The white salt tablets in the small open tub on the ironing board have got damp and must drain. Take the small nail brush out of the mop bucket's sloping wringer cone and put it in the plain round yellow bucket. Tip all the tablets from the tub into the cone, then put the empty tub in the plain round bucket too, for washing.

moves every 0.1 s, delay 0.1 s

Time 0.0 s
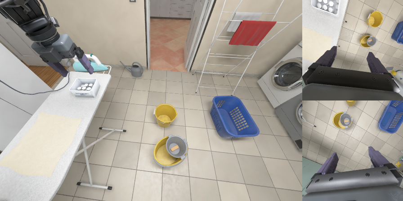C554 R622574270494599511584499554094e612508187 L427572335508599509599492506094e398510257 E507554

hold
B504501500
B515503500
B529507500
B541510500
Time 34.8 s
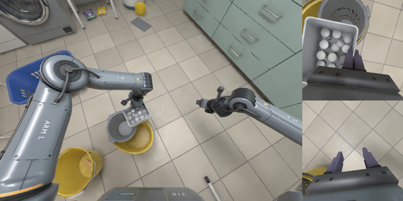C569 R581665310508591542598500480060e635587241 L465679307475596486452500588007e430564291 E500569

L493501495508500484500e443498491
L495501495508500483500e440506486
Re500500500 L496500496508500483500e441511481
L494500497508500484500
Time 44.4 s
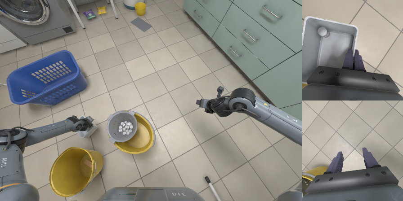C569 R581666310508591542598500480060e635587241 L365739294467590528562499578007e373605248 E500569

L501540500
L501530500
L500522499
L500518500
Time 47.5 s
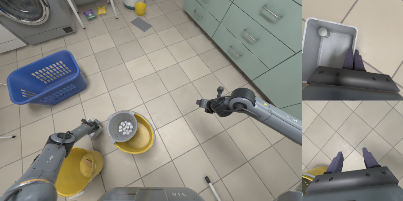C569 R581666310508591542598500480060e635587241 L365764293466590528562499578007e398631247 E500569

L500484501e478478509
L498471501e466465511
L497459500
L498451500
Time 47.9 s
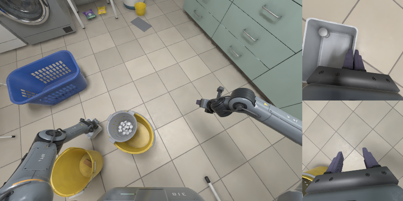C569 R581665310508591542598500480060e635587241 L366755293466590528562499578007e383617250 E500569

L500448500
L501447500
L501447500
L500447501e475461485
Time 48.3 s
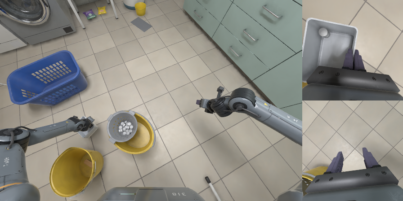C569 R581666310508591542598500480060e636587241 L366735293466590528562499578007e371602248 E500569

L499447501
L499447501
L499448501
L500447501
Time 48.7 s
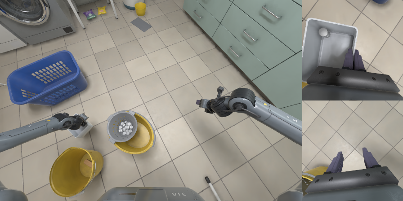C569 R581666310508591542598500480060e635587241 L366711293466590528562499578007e360586239 E500569

L502447501500499499500
L509450501499498498500
L518453502498496497500
L532463503497494495500
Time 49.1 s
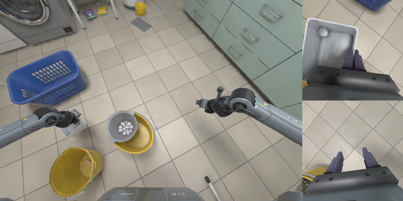C569 R581666310508591542598500480060e636587241 L367689293468591527561498579007e355576227 E500569

L543474503496492492500e506495522
L551486503496490491500e511497534
L554494503495489490500
L556498502495490490500
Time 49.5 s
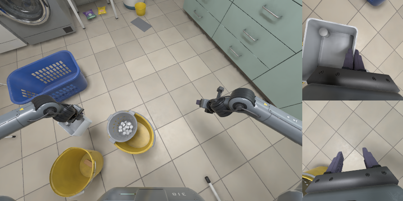C569 R581666310508591542598500480060e635587241 L385676294475595520551495586007e357573234 E500569

L556499502496490490500
L556500503497490490500
L555499503497490489500
L555498503497490489500e518502527
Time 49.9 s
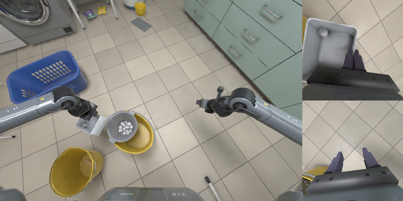C569 R581666310508591542598500480060e635587241 L409676295487599512536494593007e364576249 E500569

L555498503498490489500
L555498503498490489500
L555499503499489489500
L555498504499489489500
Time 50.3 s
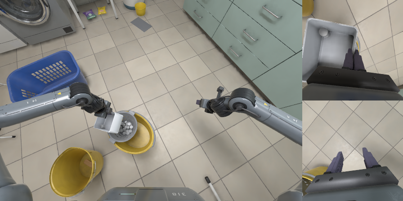C569 R581666310508591542598500480060e635587241 L434675297503600507520492598007e372578260 E500569

L555498504499490489500e521509519
L552498504500491490500e519507517
L546497503500492491500
L533498502500494493500
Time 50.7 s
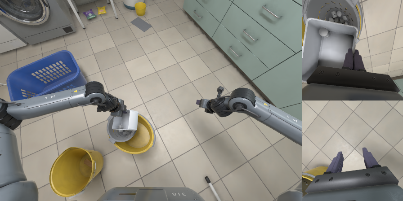C569 R581666310508591542598500480060e635587241 L460674299519598509501491600007e382583270 E500569

L521499501500496495500
L509499501
hold
L500500500
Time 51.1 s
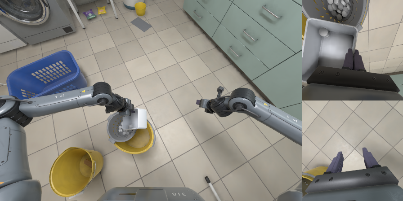C569 R581666310508591542598500480060e635587241 L468674299524597510495491599007e385585271 E500569

hold
L500500500499500499500
L499500499500500496500
L498501498502501492500
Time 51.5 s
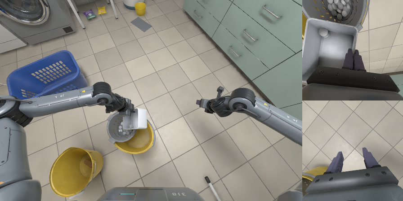C569 R581666310508591542598500480060e635587241 L469674299525596510495491600007e384585271 E500569

L496502497503502487500
L495502496503502484500
L495502496504502482500
L496501497504502482500
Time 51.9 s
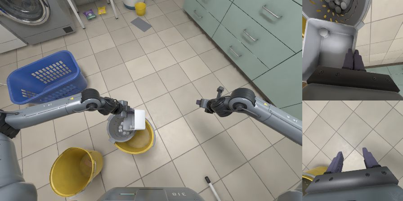C569 R581666310508591542598500480060e636587241 L467675298544589513496488599007e375587261 E500569

L496501498504502483500
L496502499503502484500
L496503498502502485500
L495503498501503485500
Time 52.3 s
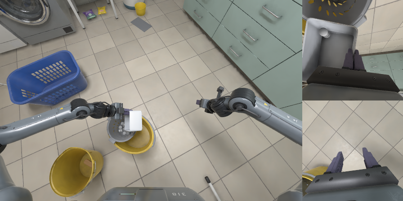C569 R581666310508591542598500480060e635587241 L465676297567572516495483598007e365590246 E500569

L494503499501503485500
L494503499500502486500
L494503499500502486500e499504495
L494502499501502486500
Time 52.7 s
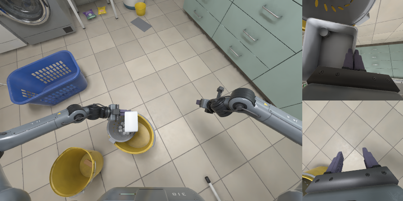C569 R581666310508591542598500480060e635587241 L463677296581558514495483599007e364592242 E500569

L492501499501502486500
L491501499500502486500
L490500499500503485500
L490499499501503485500
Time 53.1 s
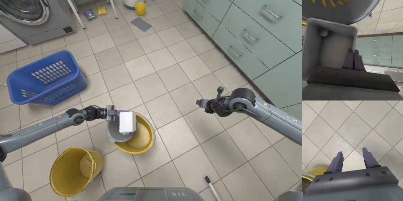C569 R581666310508591542598500480060e635587241 L459678296592539511495484599007e364595240 E500569

L490498500501502486500
L491497499500502486500
L490494499500502486500
L489491500501502486500
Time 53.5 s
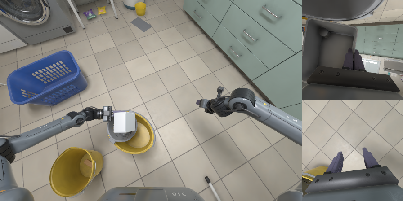C569 R581666310508591542598500480060e635587241 L455677295598518508495484599007e366601239 E500569

L490489500501503486500
L490488500501503485500
L490489500500502486500
L492491499500501489500
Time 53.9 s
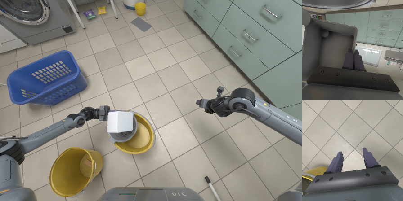C569 R581666310508591542598500480060e635587241 L450672295600496504495483598007e368607238 E500569

L495494499500501494500
hold
hold
hold
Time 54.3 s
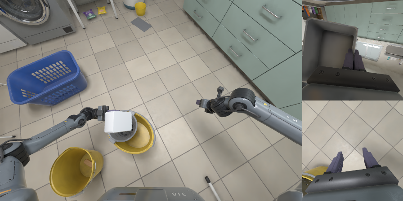C569 R581666310508591542598500480060e635587241 L448670295599488503495483598007e370610236 E500569

hold
hold
hold
L498499498500499504500
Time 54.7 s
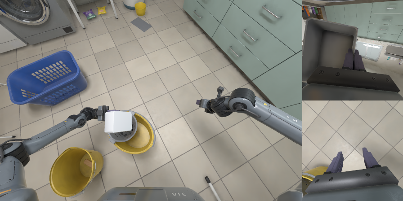C569 R581666310508591542598500480060e635587241 L448670295599488503495483598007e370610236 E500569

L495497496500498509500
L492496494499498513500
L489496493499497516500
L488496492499497518500
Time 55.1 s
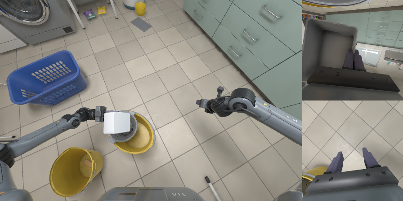C569 R581666310508591542598500480060e635587241 L446668293600504506495483598007e365602235 E500569

L489496491499497518500
L490495490499497518500
L489495490499498518500
L487495491499498518500
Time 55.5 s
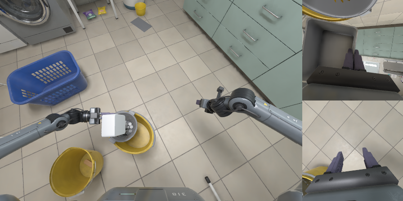C569 R581666310508591542598500480060e635587241 L440666288593535511495483598007e356585227 E500569

L486495492499497518500
L483496492499496518500
L481497491498495517500
L478498491497494517500
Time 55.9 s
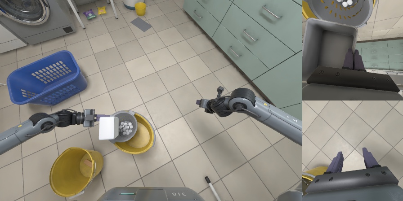C569 R581666310508591542598500480060e635587241 L434665285581556515494483598007e354578220 E500569

L474498491496494517500
L471499491496493516500
L469500491496492516500
L467501490496492516500
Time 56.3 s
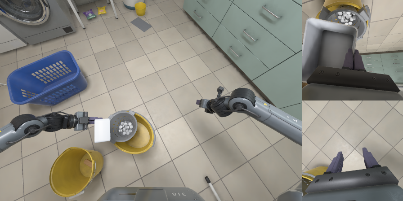C569 R581666310508591542598500480060e635587241 L420664280560578519486486598007e352569209 E500569

L466501490496492516500
L467500490496492516500e499495486
L467500489495492516500
L466501488495491515500
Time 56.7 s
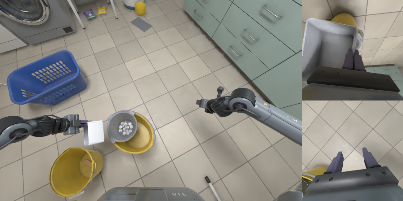C569 R581666310508591542598500480060e635587241 L407664276539590520479488597007e352566204 E500569

L466501486495491515500
L466502482495491515500
L466503478495490515500
L466504474494490515500
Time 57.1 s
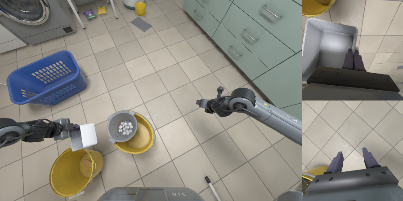C569 R581666310508591542598500480060e635587241 L390665268512598516466489593007e352563198 E500569

L466505470494490514500
L467505466494489513500
L467507461493488513500e502494487
L468508457493487512500e503495486
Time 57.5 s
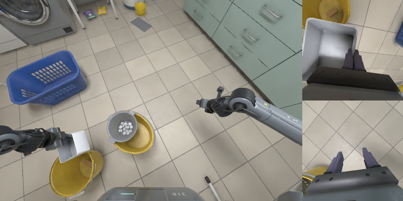C569 R581666310508591542598500480060e635587241 L377667255492599508455489589007e353560194 E500569

L470509454494487511500
L472510451494488509500
L475510451494488508500
L478510453494489507500
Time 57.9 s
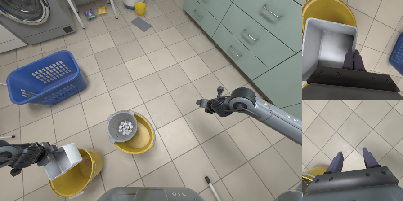C569 R581665310508591542598500480060e635587241 L363672232475597494439489578007e355555186 E500569

L481509458495490505500e504493488
L486507469496493503500
L492505479498495502500
L496502490
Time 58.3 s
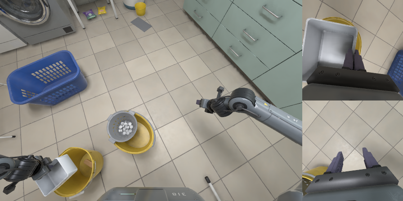C569 R581666310508591542598500480060e635587241 L357675218471595486431489572007e356553183 E500569

hold
L500500501499500500500
hold
hold
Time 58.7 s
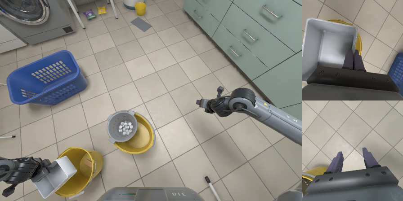C569 R581666310508591542598500480060e635587241 L356676217470594485430489571007e357553182 E500569

L500513499
L500528498500500499500
L500539498500500498500
L500546499
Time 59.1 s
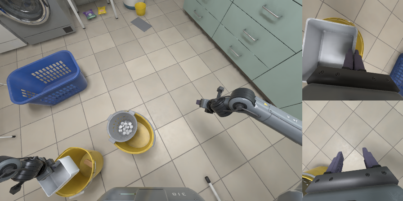C569 R581666310508591542598500480060e635587241 L356686216471595485430490571007e354558190 E500569

L500549499500501499500
L500549500
L500548500
L501548500
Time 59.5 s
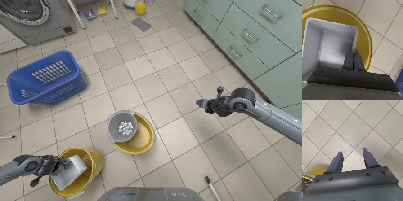C569 R581666310508591542598500480060e635587241 L356706216472595485430491571007e352568202 E500569

L501548500
L500548500
L500548500
L500546500
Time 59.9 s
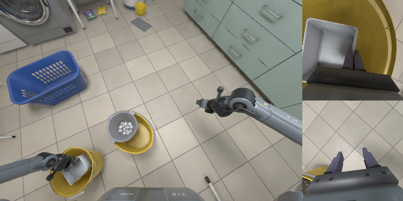C569 R581666310508591542598500480060e635587241 L356728216472595485430491571007e354585217 E500569

L501539500
L501532500
L500525500
L499520500
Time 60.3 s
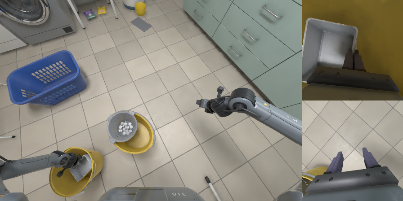C569 R581666310508591542598500480060e635587241 L356745216472595485430491571007e361602224 E500569

L499517500
L500514500
L500508500
hold
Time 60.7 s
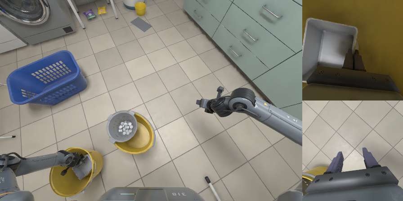C569 R581666310508591542598500480060e635587241 L356752216472595485430491571007e366609226 E500569

L500500500
hold
L500500500500500500524
hold
L501498500500500499500
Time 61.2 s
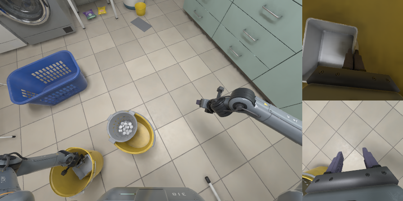C569 R581666310508591542598500480060e635587241 L356752216472595485430491571007e366610226 E500569

L500488500e494489502
L499477500
L499469500
L499464500
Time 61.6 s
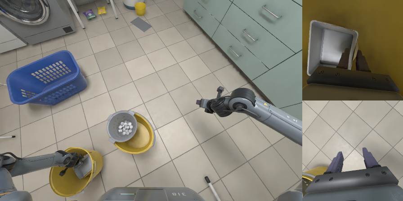C569 R581666310508591542598500480060e635587241 L356745216473595485430491571031e361602225 E500569

L499458500
L500453499
L500451500
L499450500500500500540
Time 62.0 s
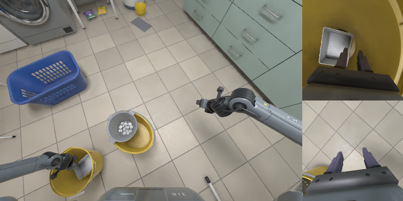C569 R581666310508591542598500480060e635587241 L356729216473595485430491571031e355588218 E500569

L499450500500499500540
L500451499499500500540
L500451500500500500540
L499451500500500500540e503467462
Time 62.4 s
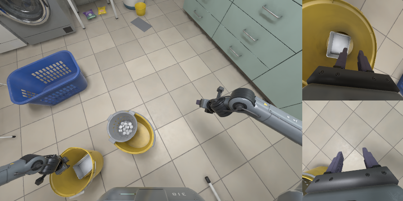C569 R581666310508591542598500480060e636587241 L356707216473595485430491571041e352570205 E500569

L499454500500500500538
L500460500
L499471499499500500500
L499481500
